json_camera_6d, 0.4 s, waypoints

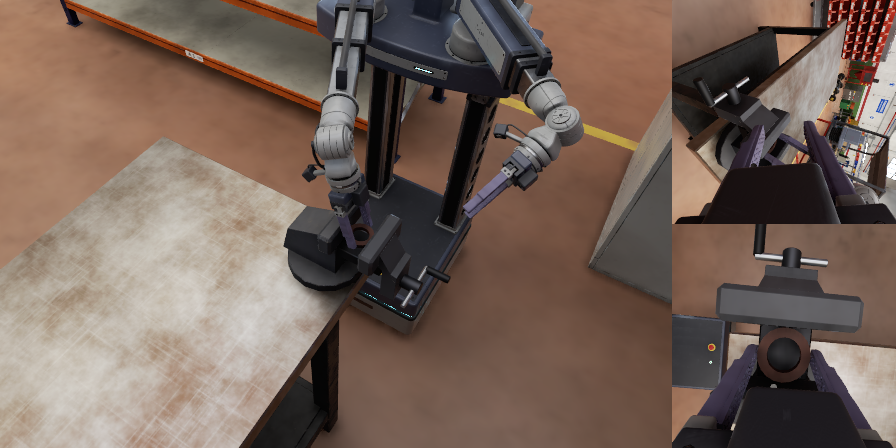R 51 18 1173, 23 72 66, -53 66 -53, 59. L 267 -29 1071, -73 67 10, -29 -18 -94, 44. Camera 1088, 0 -63 -78
{"right": {"position": [0.051, 0.018, 1.173], "rotation": [0.819, 0.223, -0.529, -0.526, 0.662, -0.534], "gripper": 0.059}, "left": {"position": [0.267, -0.029, 1.071], "rotation": [0.614, 0.720, -0.325, -0.290, -0.177, -0.941], "gripper": 0.044}}

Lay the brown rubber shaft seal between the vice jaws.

{"right": {"position": [0.051, 0.028, 1.187], "rotation": [0.816, 0.217, -0.535, -0.526, 0.662, -0.534], "gripper": 0.056}, "left": {"position": [0.267, -0.020, 1.084], "rotation": [0.612, 0.722, -0.324, -0.282, -0.184, -0.942], "gripper": 0.044}}
